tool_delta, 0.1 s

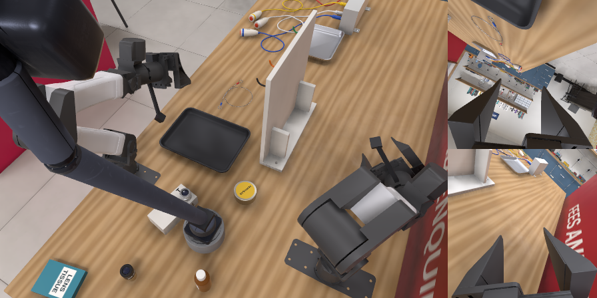R 360 674 481, 17 41 90, 74 -65 16, 75. L -171 687 768, 54 45 71, -84 30 45, 75. Camera 784, -4 81 59, 100 4 0

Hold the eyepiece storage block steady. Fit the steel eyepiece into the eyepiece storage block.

hold
